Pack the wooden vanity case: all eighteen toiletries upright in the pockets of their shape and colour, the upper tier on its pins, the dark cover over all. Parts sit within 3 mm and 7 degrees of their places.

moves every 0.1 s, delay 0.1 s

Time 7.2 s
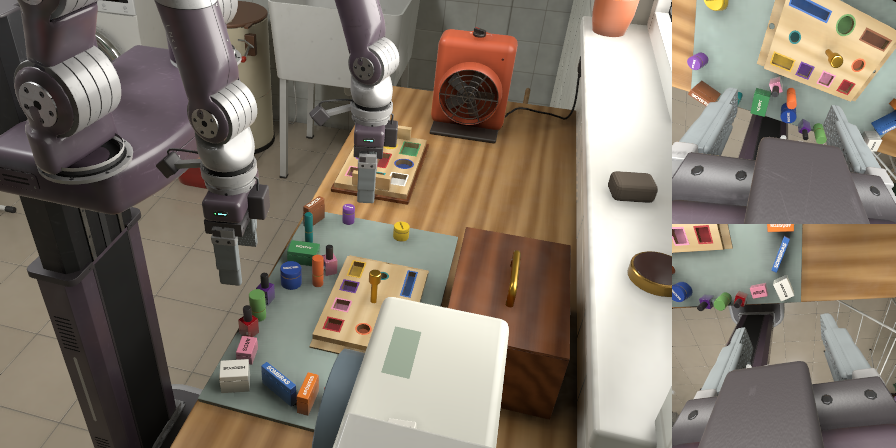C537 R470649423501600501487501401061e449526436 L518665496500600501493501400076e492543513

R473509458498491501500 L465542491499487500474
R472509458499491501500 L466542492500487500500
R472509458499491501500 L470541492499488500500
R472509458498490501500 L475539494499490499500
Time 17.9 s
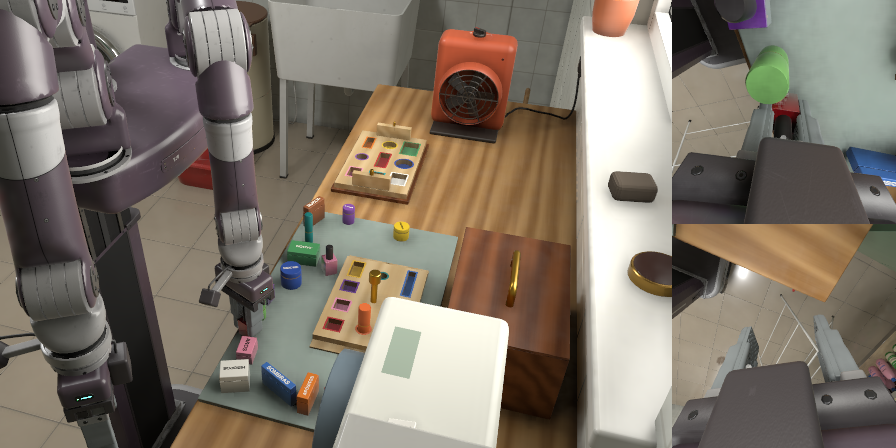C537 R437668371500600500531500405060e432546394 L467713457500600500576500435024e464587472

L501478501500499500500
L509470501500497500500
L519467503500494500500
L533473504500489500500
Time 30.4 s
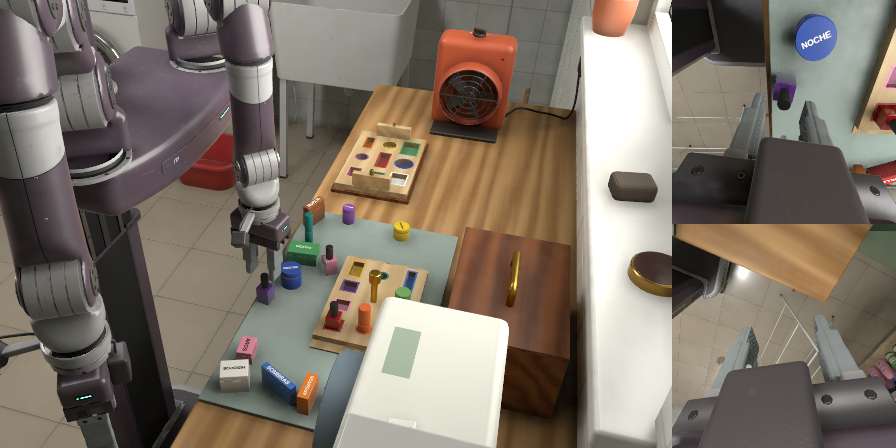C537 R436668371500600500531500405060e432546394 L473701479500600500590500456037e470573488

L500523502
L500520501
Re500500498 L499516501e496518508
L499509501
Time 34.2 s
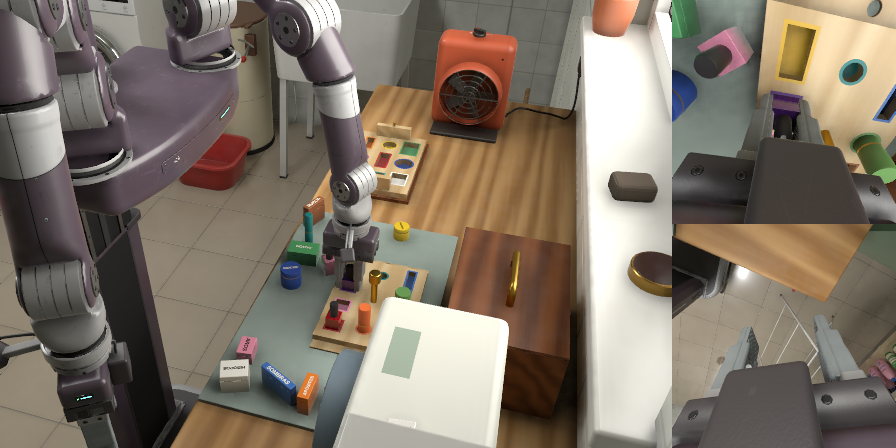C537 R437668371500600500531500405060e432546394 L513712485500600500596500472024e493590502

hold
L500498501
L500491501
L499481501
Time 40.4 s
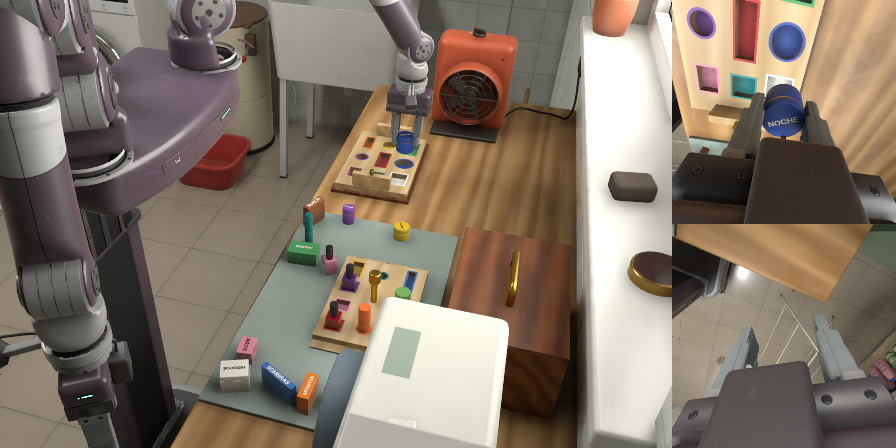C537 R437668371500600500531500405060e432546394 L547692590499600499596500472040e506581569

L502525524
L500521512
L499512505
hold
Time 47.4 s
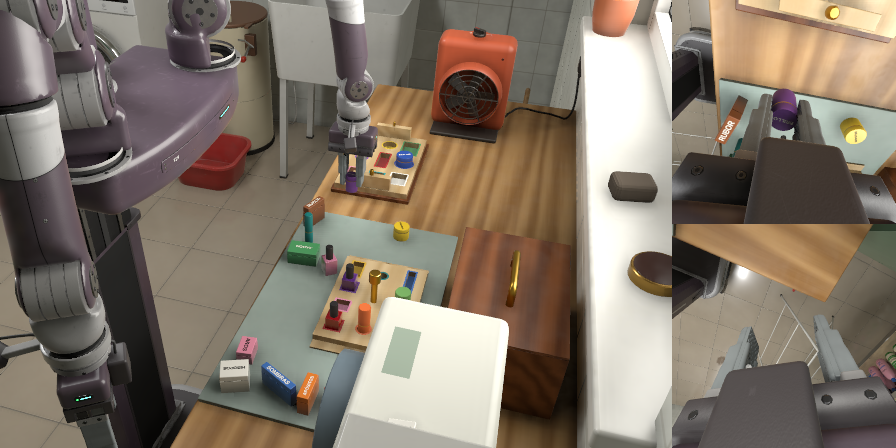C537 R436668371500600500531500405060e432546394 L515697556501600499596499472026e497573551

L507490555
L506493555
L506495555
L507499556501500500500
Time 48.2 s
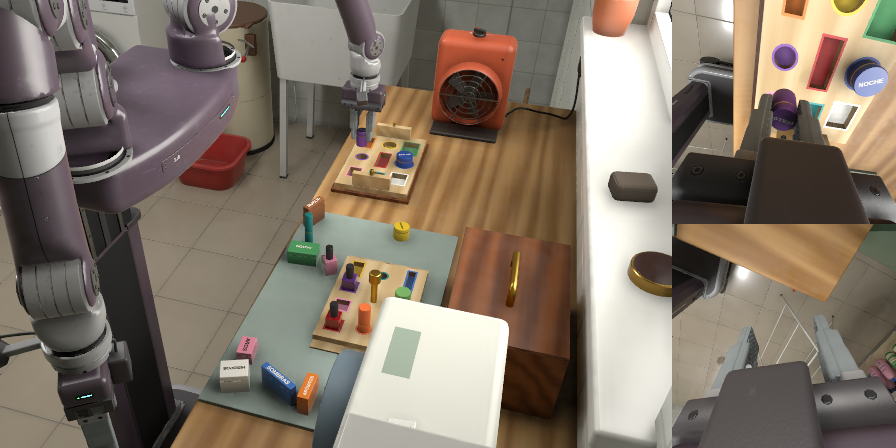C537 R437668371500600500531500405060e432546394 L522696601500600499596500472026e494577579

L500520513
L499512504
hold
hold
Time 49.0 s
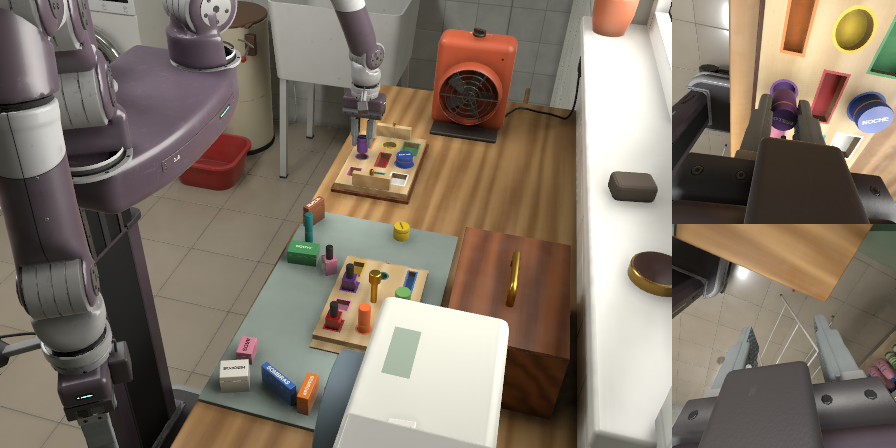C537 R437668371500600500531500405060e432546394 L522705606500600500596500472026e495587583

L499513500
L499510500
L499508500
L499504500
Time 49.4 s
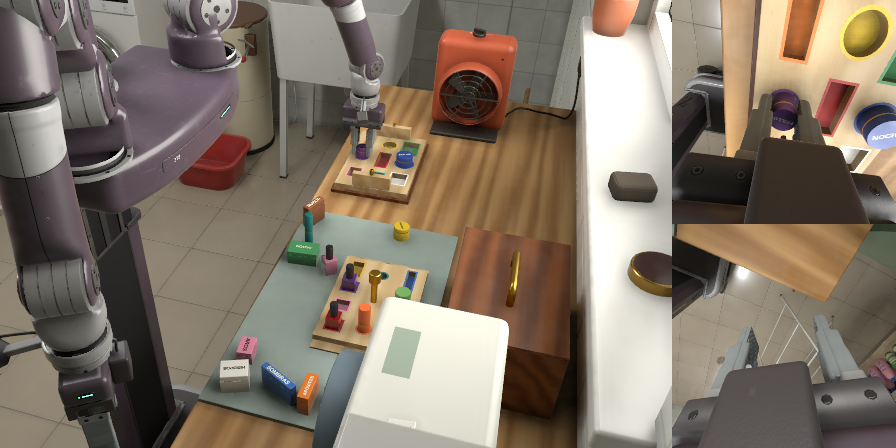C537 R437668371500600500531500405060e432546394 L522710606500600500596500472026e495592584

hold
hold
L499500500500500500510
hold
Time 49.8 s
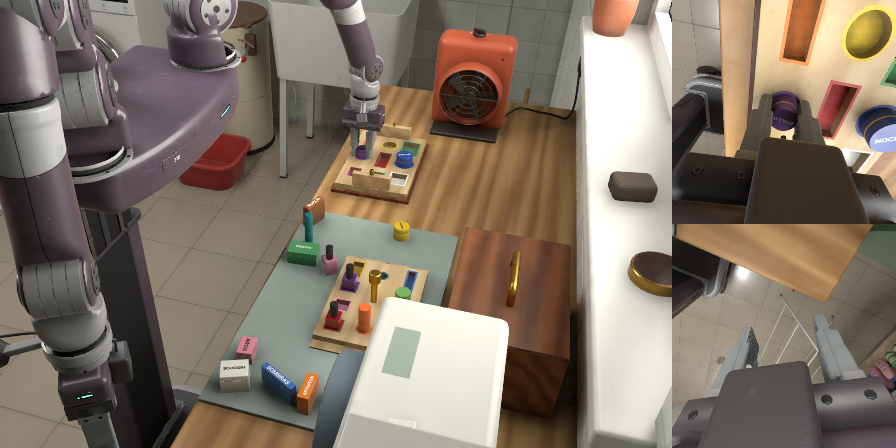C537 R437668371500600500531500405060e432546394 L522711606500600500596500472027e495594584

hold
hold
L500497500
L500489500
L498480498
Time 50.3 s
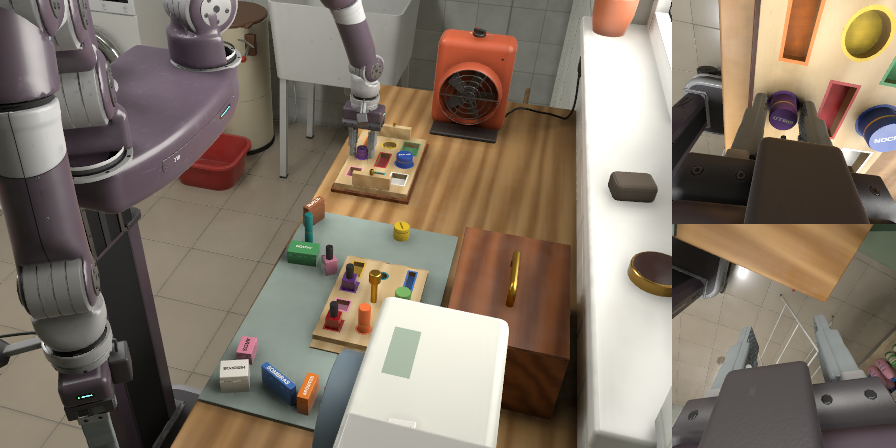C537 R437668371500600500531500405060e432546394 L522710606500600500596500472036e495593584

L492475485500503500500
L486476470500506500500
L482483459499508500500
L479491453499508500493e493481474
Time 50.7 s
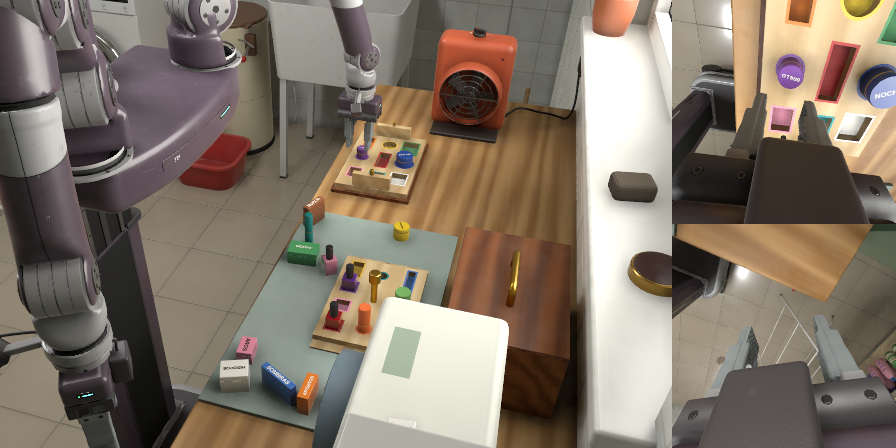C537 R437668371500600500531500405060e432546394 L519701598501600501594500467036e494582580

L478496451499508501500
L477499450499509501500
L477501450499509500500
L477500450499509500500
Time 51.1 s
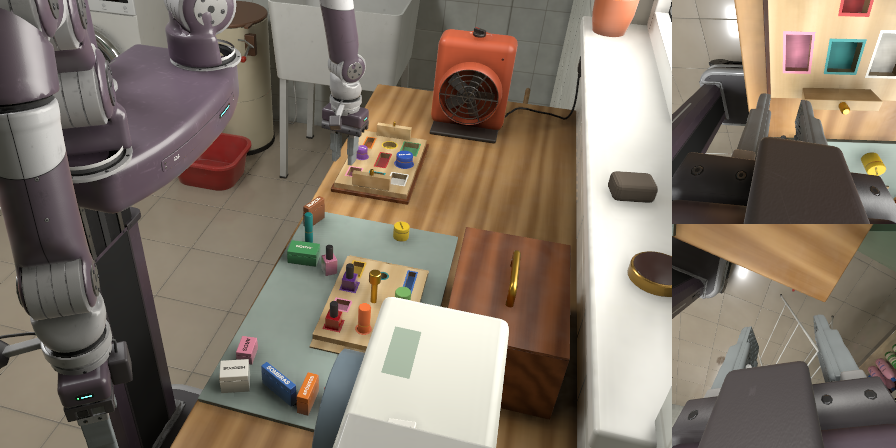C537 R437668371500600500531500405060e432546394 L510699577500600500589500455029e492576569

L477500450499509500500e496495467
Re500500501 L477500450500509501500e494498464
Re500500502 L479500454500508501500e497498465
Re500500502 L481500459500507500500e504498468
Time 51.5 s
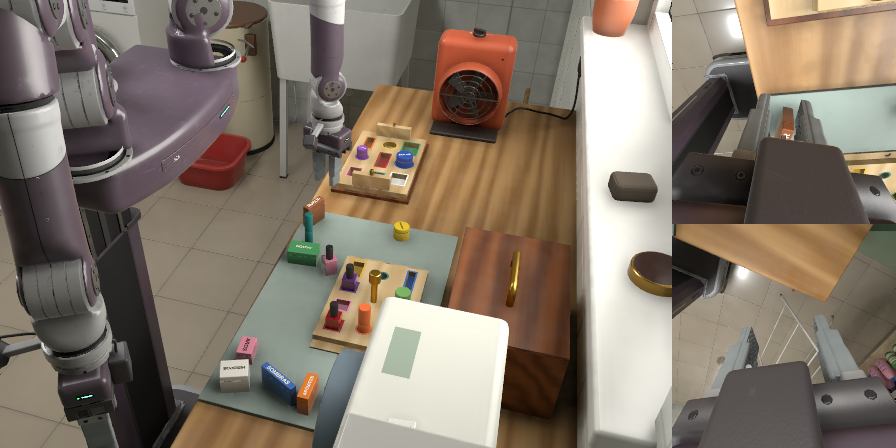C537 R437668371500600500531500405060e432546394 L500699555500600500583500444029e492573555

Re500500502 L485500468500506500500e502500473
L490500477499504500500
L493500488
L498500497499501500500
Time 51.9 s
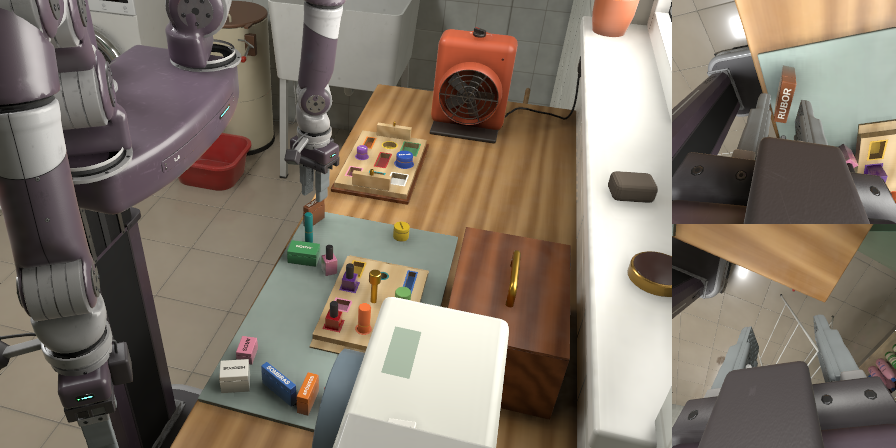C537 R437668371500600500531500405060e432546395 L494699542500600501578501438029e493572543

hold
hold
hold
hold
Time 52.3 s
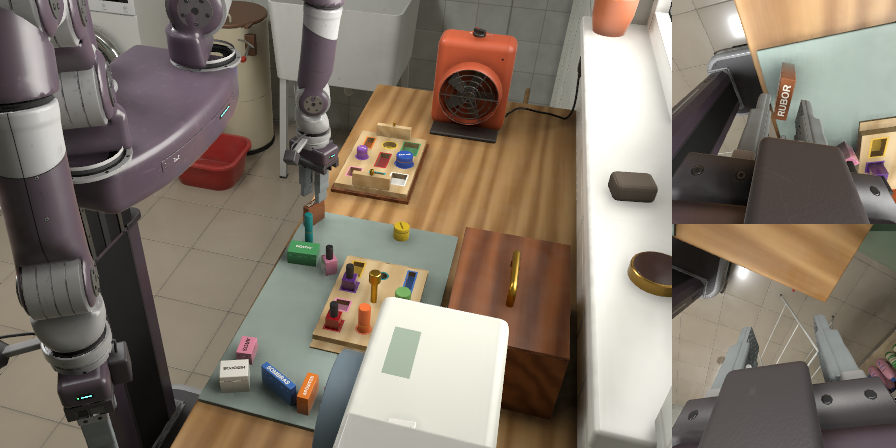C537 R437668371500600500531500405060e432546394 L494700542500600500578500438029e493572542

L499509501
L499518501e510518501
L499520501e513521501
L500517501
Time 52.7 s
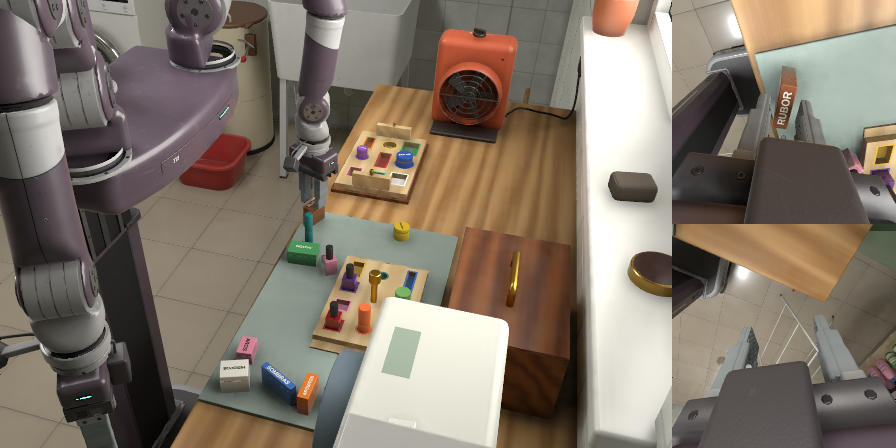C537 R436668371500600500531500405060e431546395 L494705542500600500578500438029e495577543

L500510501
hold
hold
L499499500500500500471
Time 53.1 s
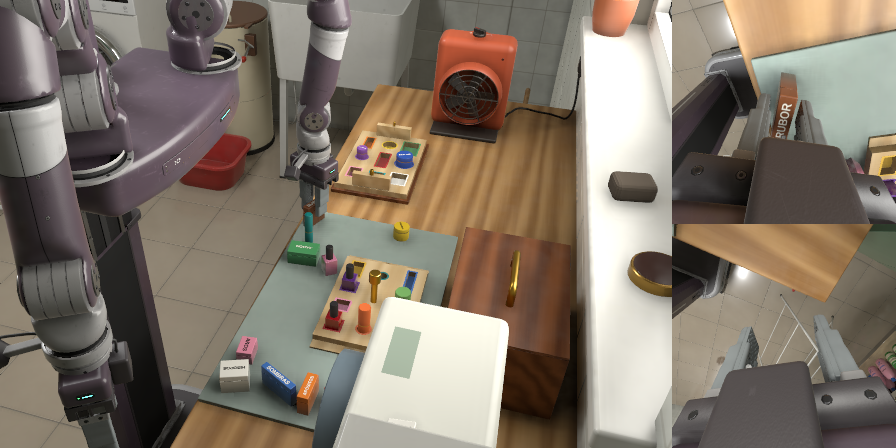C537 R437668371500600500531500405060e431546395 L494708542500600500578500438029e497581543

hold
hold
hold
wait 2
L499489501
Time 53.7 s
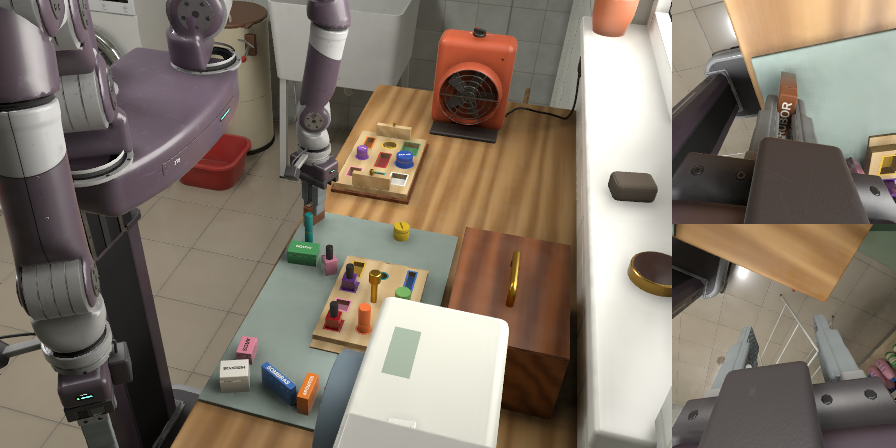C537 R437668371500600500531500405060e431546395 L494708542500600500578500438015e497581543

L500477500
L502465495499498500500
L504458489500496500500
Re500500501 L509457479500495501500e495458479
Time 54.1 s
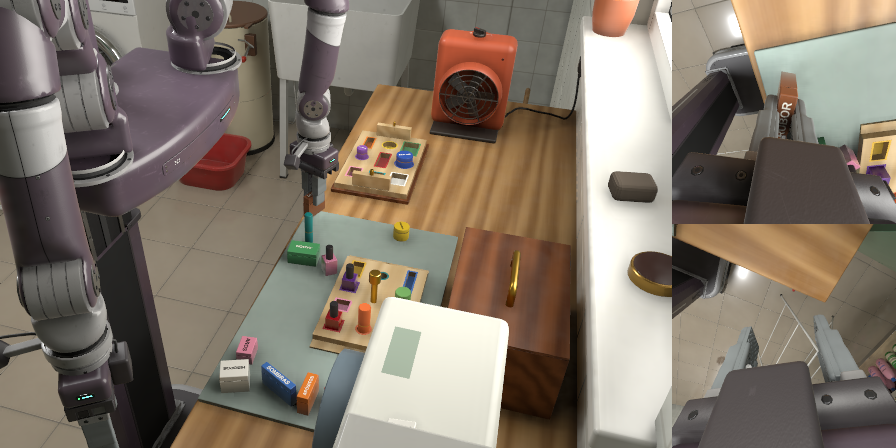C537 R437668371500600500531500405060e431546395 L495699541500600500579500439015e495572542

Re500500502 L513460469500495501500e502461472
L517468463500495500500
L519475457499495500500e488480471
L521480453499495501500e484488472
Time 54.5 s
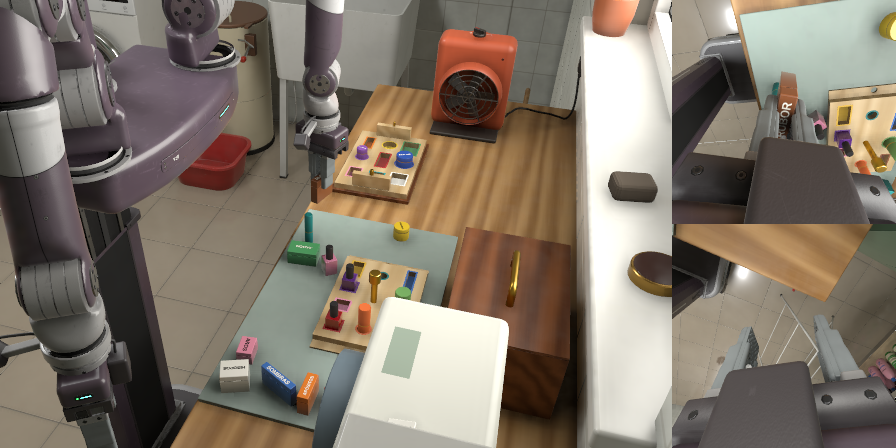C537 R436668371500600500531500405060e431546396 L500683529501600500583500445015e493556530

L522484451500495500500e488494473
L521489450499495500500
L521493449499495500500
L522495449499495500500
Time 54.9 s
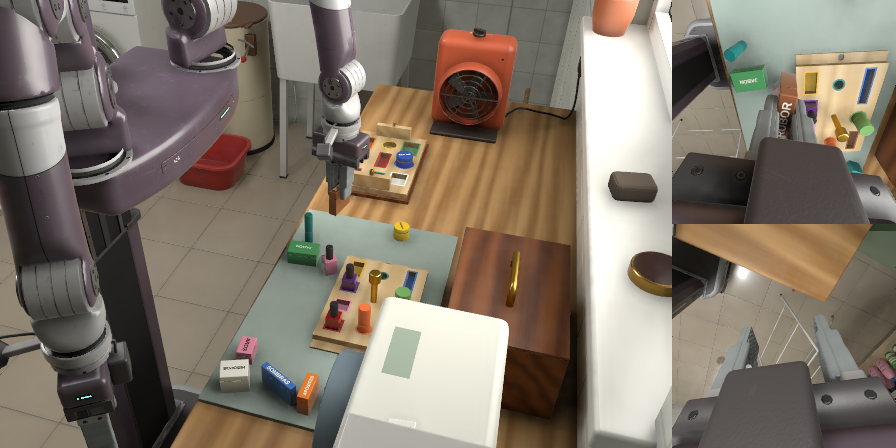C537 R436668371500600500531500405060e431546396 L509676508500600501587500451015e489553518

L522497449499495500500
L522500449499495500500
L521503449499495499500
L521507450498495499500
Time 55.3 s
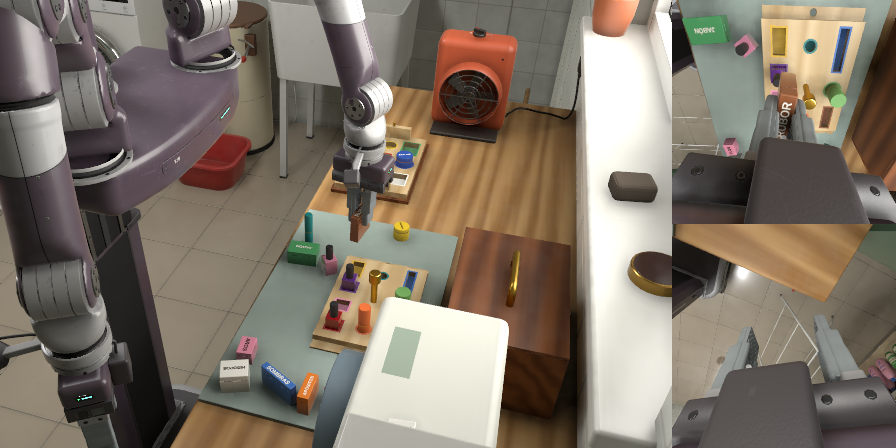C537 R437668371500600500531500405060e431546396 L518675485499600501591501458015e491558506

L521512451498495499500
L520520454499495499500
L518527459499495499500
L514534468499495499500
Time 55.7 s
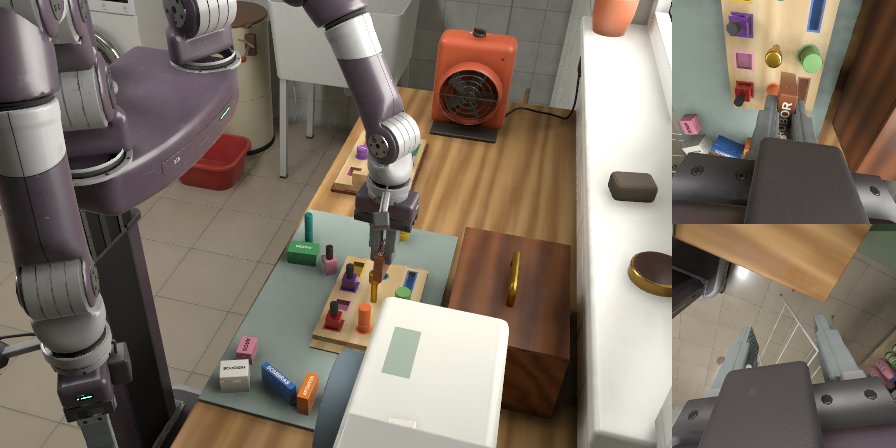C537 R437668371500600500531500405060e431546396 L527681464499600501594501465015e495571495

L509537478498496499500
L504532488498497499500
L502524495499498499500
L500513499
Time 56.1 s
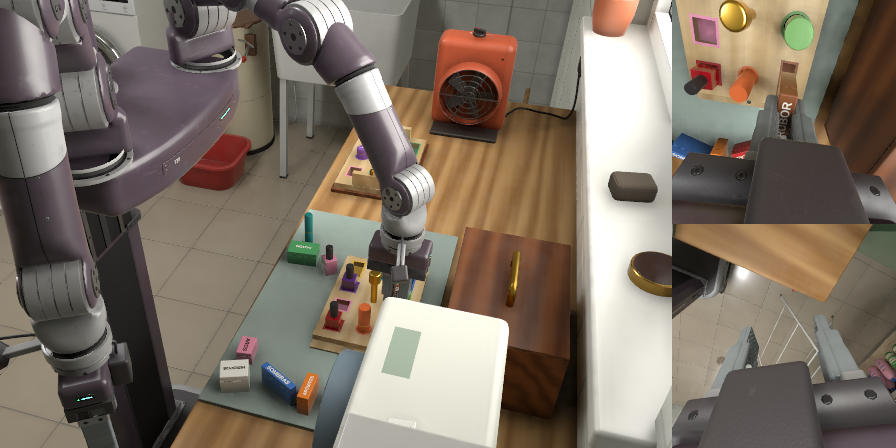C537 R437668371500600500531500405060e431546396 L531696454499600500596501471015e497589489

L500504501499499499500
hold
hold
L499499501
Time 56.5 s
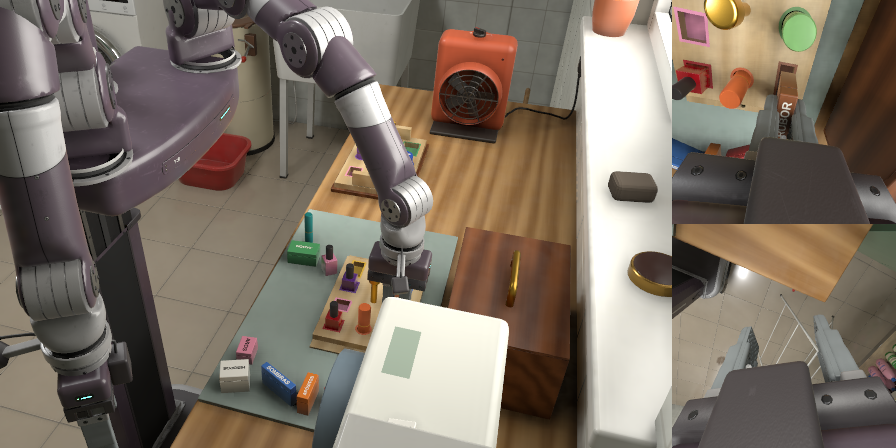C537 R437668371500600500531500405060e431546396 L532699453500600500596500472015e497592488

hold
L499503501
L499510501
L499513501
L500512501
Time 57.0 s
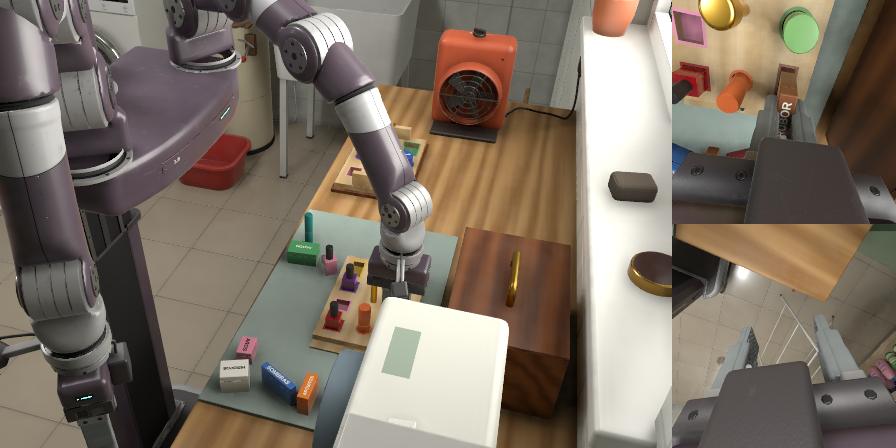C537 R437668371500600500531500405060e431546396 L532703453500600500596500472015e498595488

L499510501
L499508501
L499505501
hold
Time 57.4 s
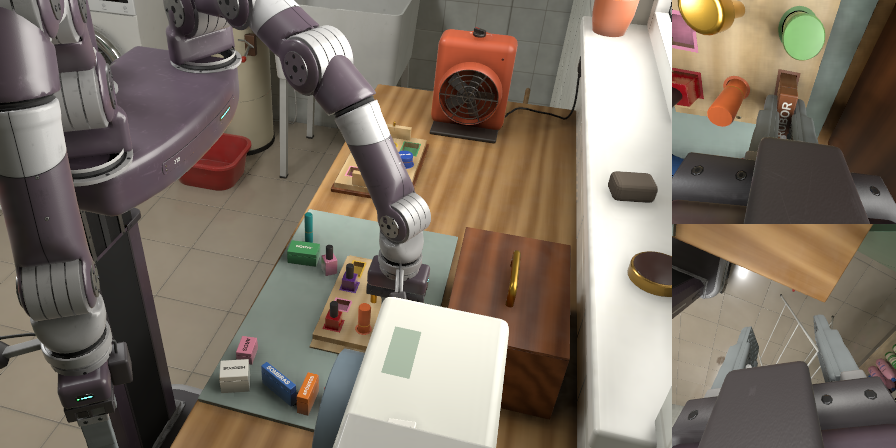C537 R437668371500600500531500405060e431546396 L532707453500600500596500472015e498599488

hold
hold
hold
L500499502
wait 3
L499499501500500500510
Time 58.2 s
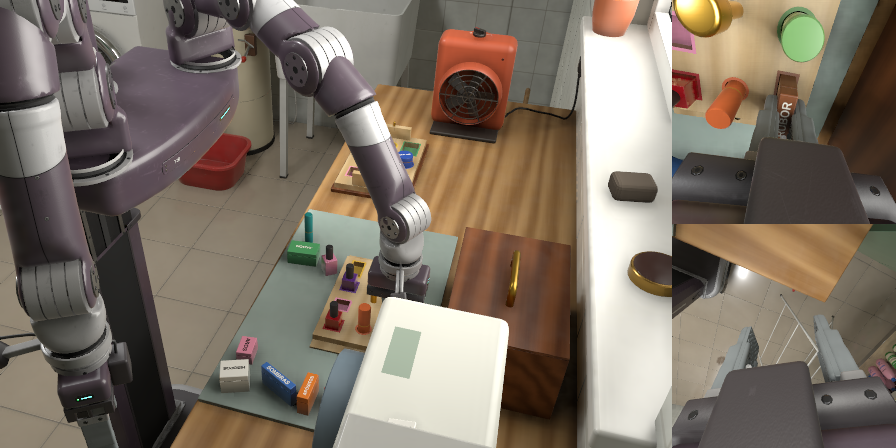C537 R437668371500600500531500405060e431546396 L532707453500600500596500472015e498600488

hold
hold
hold
L499494502
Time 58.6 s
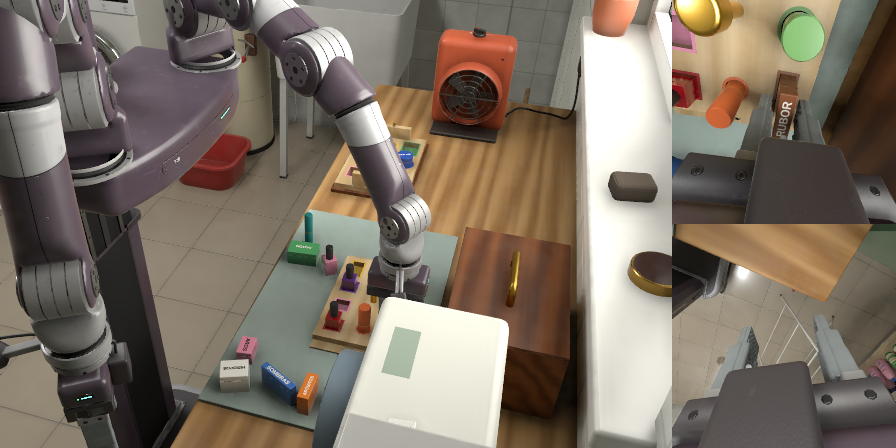C537 R437668371500600500531500405060e431546396 L532707453500600500596500472025e498600488

L499484502
L494474500
L483469499500499500500
L469473497500498500500
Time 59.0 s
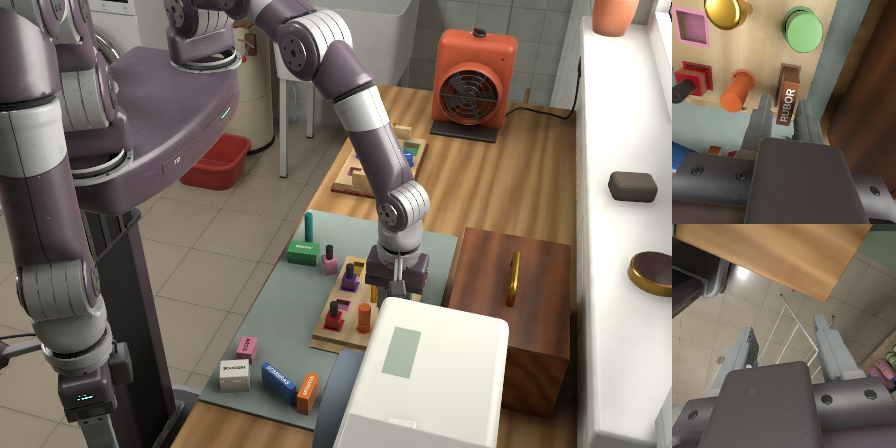C537 R437668371500600500531500405060e431546396 L530700453501600499596499472025e497593488

L455485495500498501500
L447495493501497501515
L445501493501497501500
L445504493500497501500
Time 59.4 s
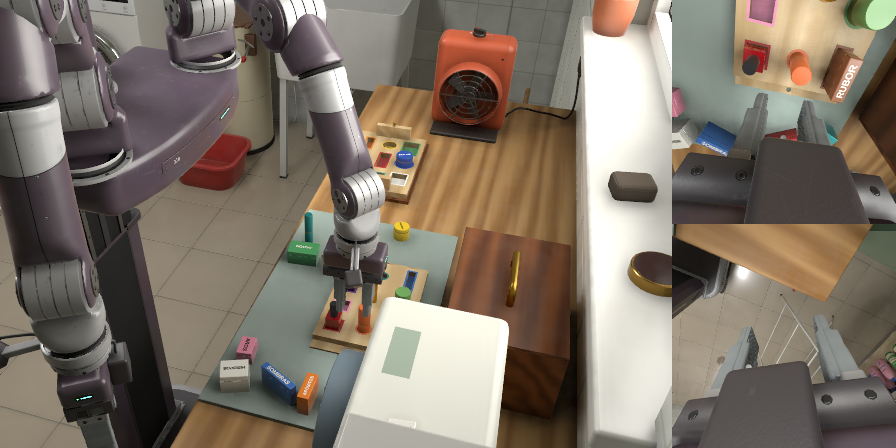C537 R437668371500600500531500405060e431546396 L511694450501600500597499476040e488581485

L445505493500497501500
L445505494500497500500
L445507494500498500500
L448510494500498501500
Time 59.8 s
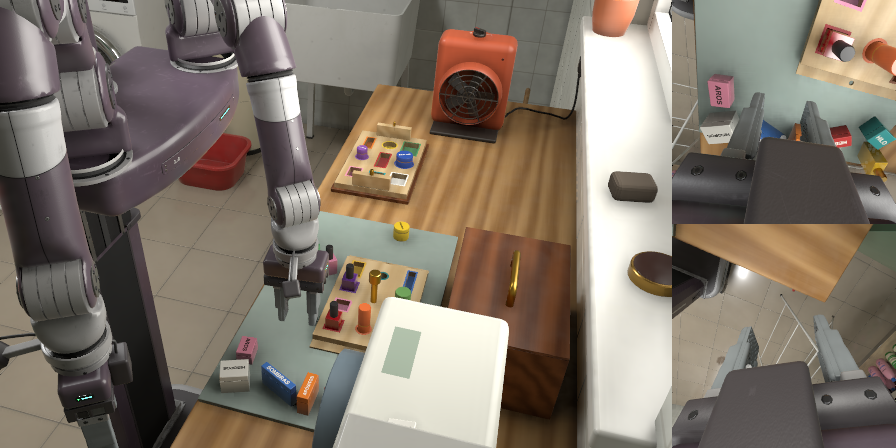C537 R437668371500600500531500405060e431546396 L488697447501600500598499480040e475579479

L453514494500497501500
L463517497
L476518499499499501500
L488515500499499501500
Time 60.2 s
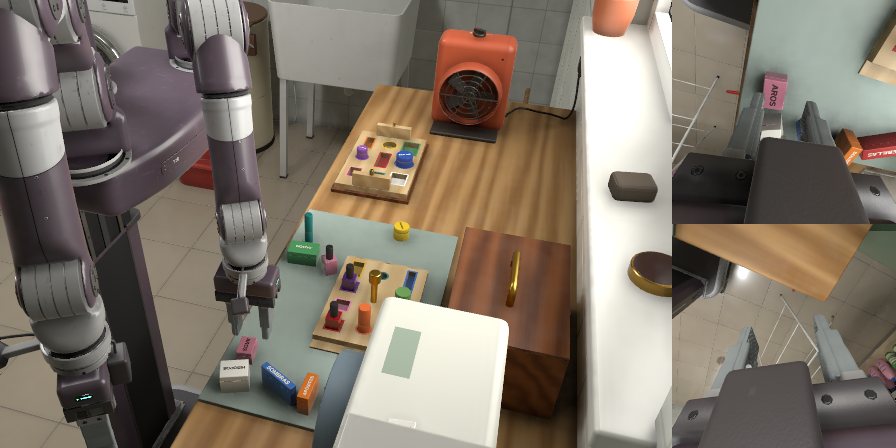C537 R436668371500600500531500405060e431546396 L470703444501600500599500483040e463582475

L496507500
hold
hold
hold
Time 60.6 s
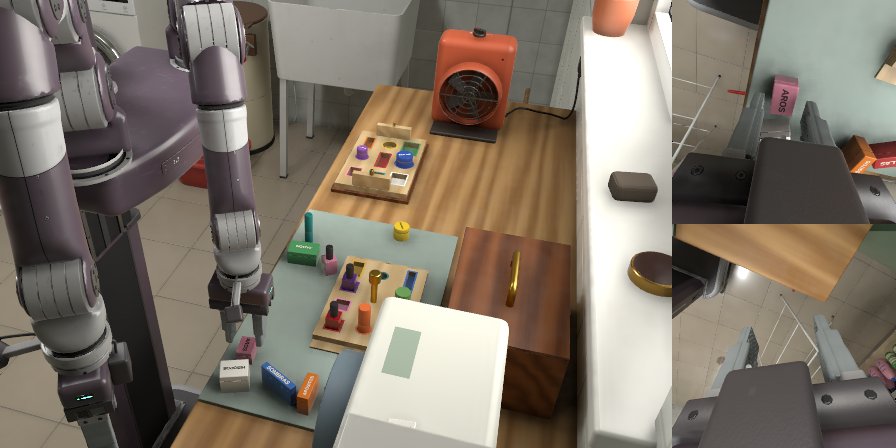C537 R437668371500600500531500405060e431546396 L468706444500600500599500484040e462586474

L499506501
L499513501500499500500
L499514502
L500511501
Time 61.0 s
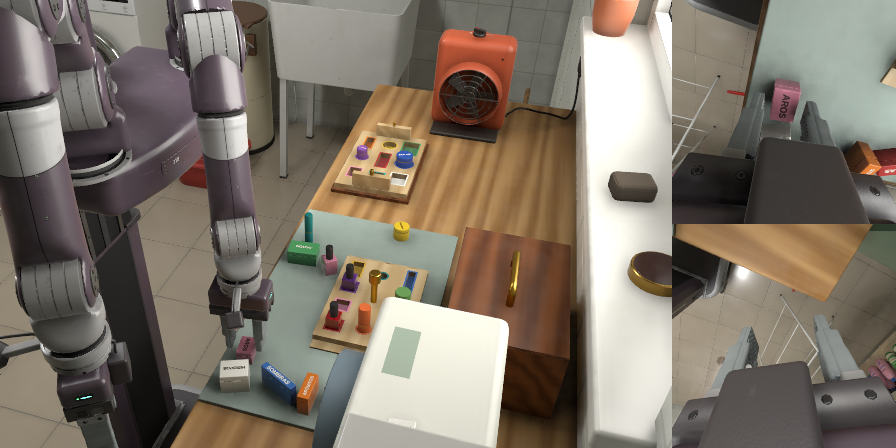C537 R437668371500600500531500405060e431546396 L468710444500600500599500485040e462588473

L500506501
hold
hold
L499499501500500500460
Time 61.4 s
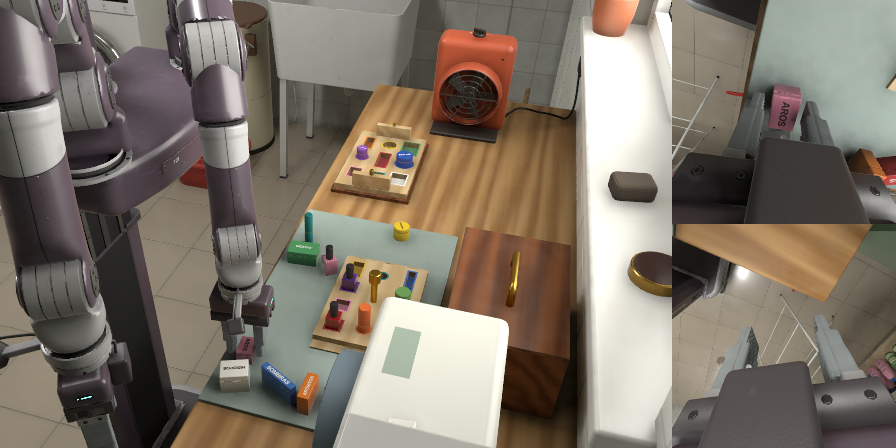C537 R437668371500600500531500405060e431546396 L468712444500600500599500485040e462592473

hold
hold
hold
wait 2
L500489501
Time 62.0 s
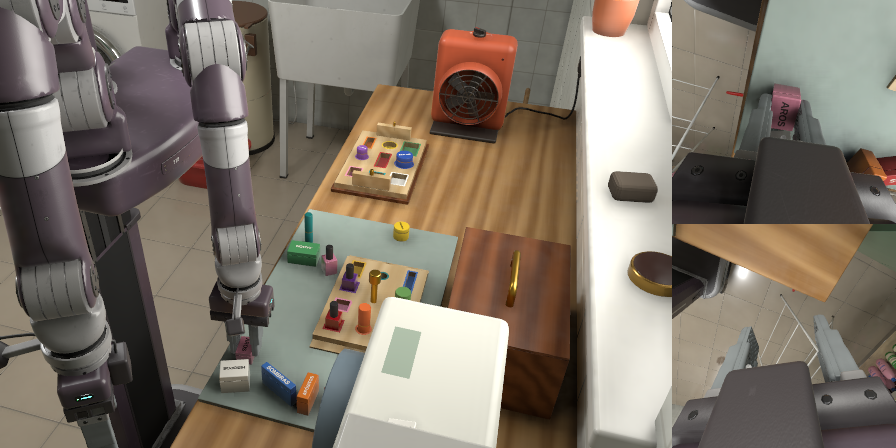C537 R437668371500600500531500405060e431546396 L468712444500600500599500485026e462592473

L502478503
L507469512
L514466523500501500500
L521469532
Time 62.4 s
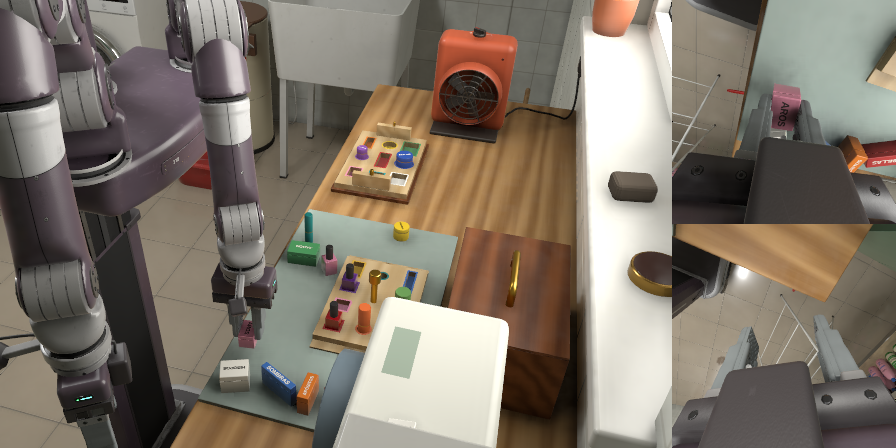C537 R437668371500600500531500405060e431546396 L470702447500600499599500484026e463583475

L526476540501501500500
L529483544501501500500
L530488546501501500500
L529492547501501500500
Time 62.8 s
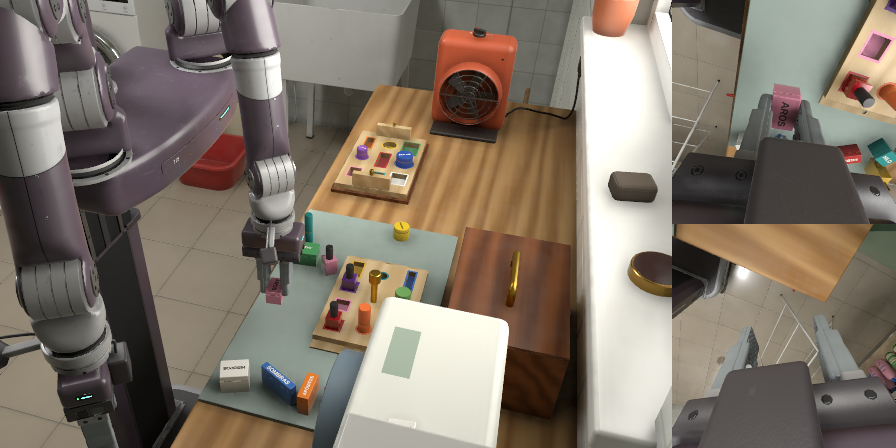C537 R437668371500600500531500405060e431546396 L482693464499600499598500483026e471570484

L528494548501501499500
L527496549501501499500
L526497550501501500500
L525498551501501500500
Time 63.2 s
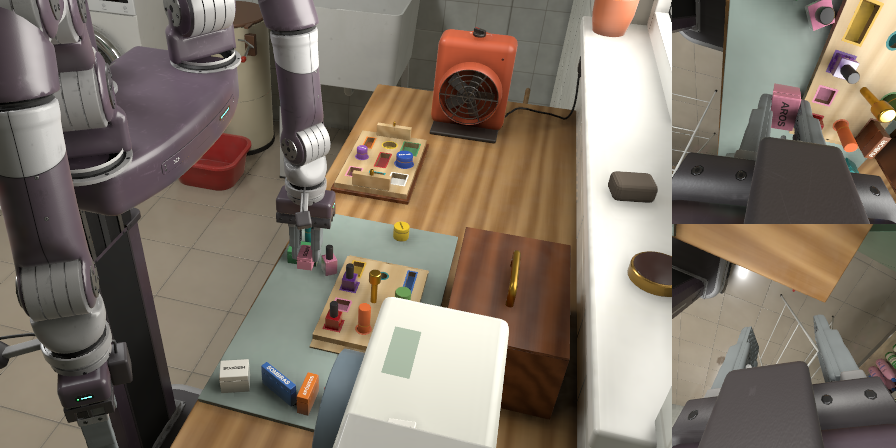C537 R437668371500600500531500405060e431546396 L494691484500600499598500481026e482566496

L523498551501502499500
L522498552e519497537
Re499501501 L520498553501501500500e516498540
L517498554e515498541
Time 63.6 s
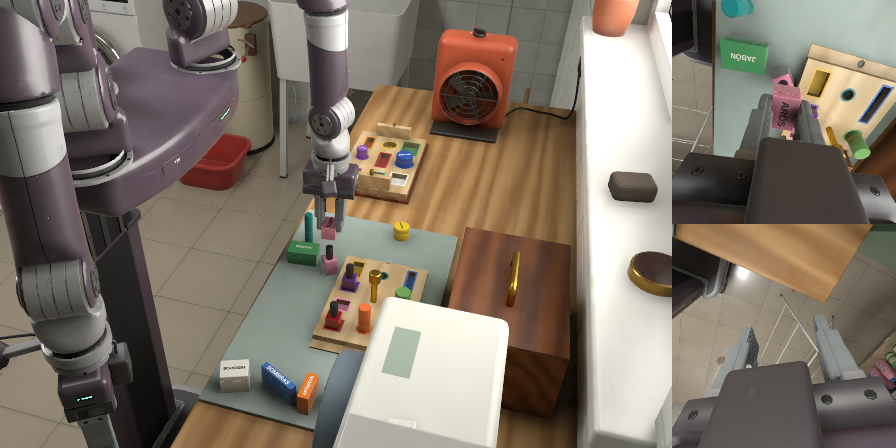C537 R437668371500600500531500405060e431547396 L505690505500600499598500479026e492564511

L516497554500501500500e513498541
Re500501499 L514498555e509499543
L512498556501501500500e508498543
Re500500499 L510498556501501500500e506499541
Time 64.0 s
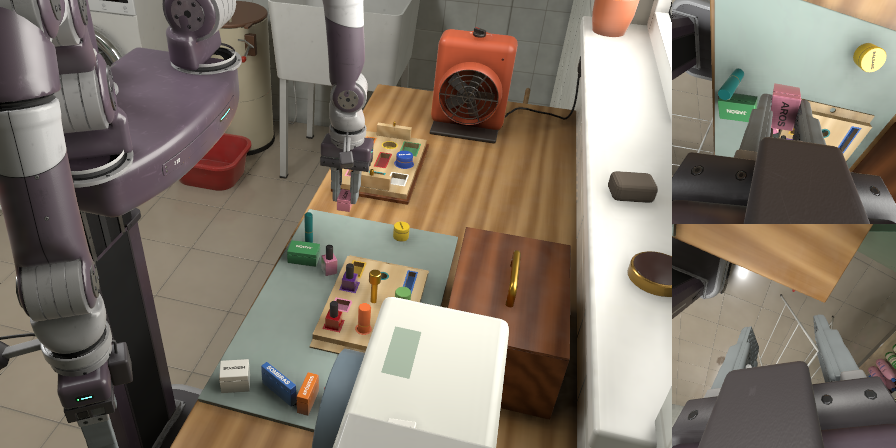C537 R437668371500600500531500405060e431547396 L512689528500600499597500478026e497563529

L508498556501502500500
L506498557
L505499557501501500500
L504502557501501500500
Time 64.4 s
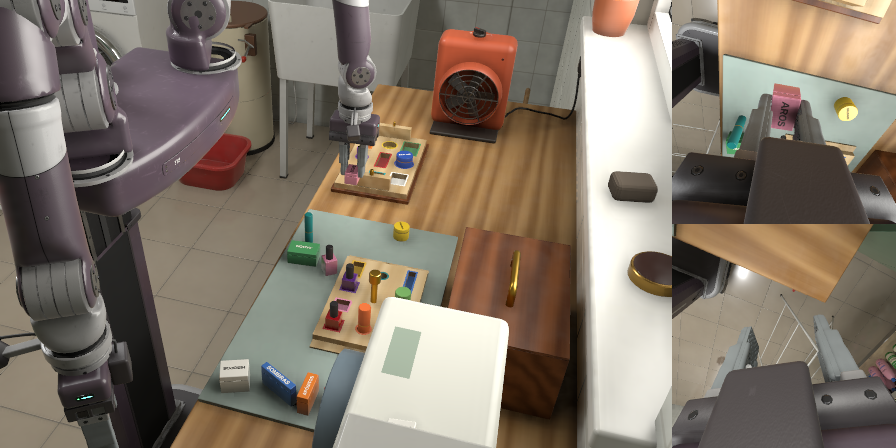C537 R437668371500600500531500405060e431547396 L515688551500600499597500475026e498563547

L503504556
L501508555501501500500
L501512553
L500519548501501500500
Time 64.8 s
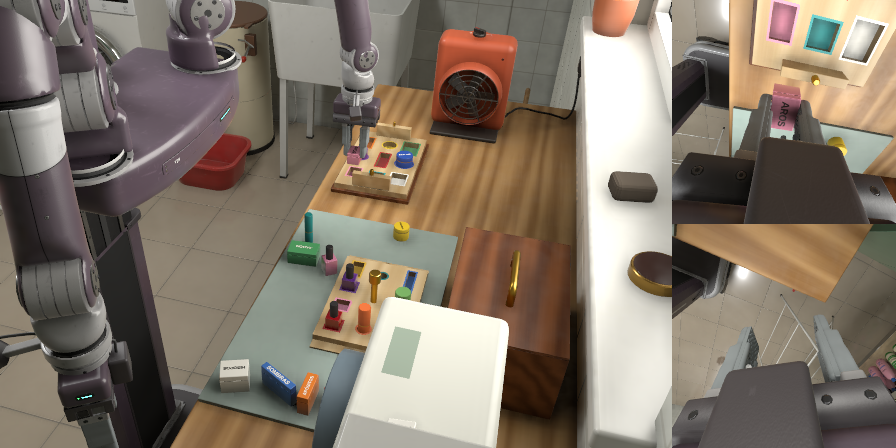C537 R437668371500600500531500405060e431547396 L517691574500600499597500474026e497566564

L500525539
L500526525501501499500
L500522512
L499512504
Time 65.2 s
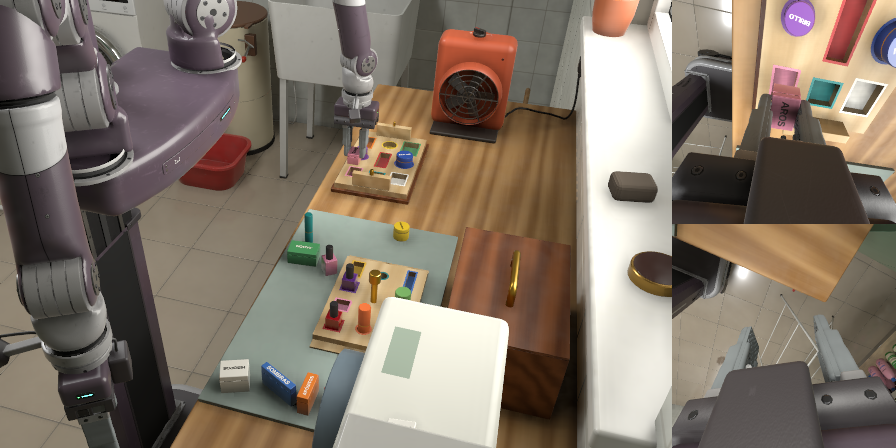C537 R437668371500600500531500405060e431547396 L517701588500600499596500473026e497577576

L499503501501500500500
hold
hold
L499500500
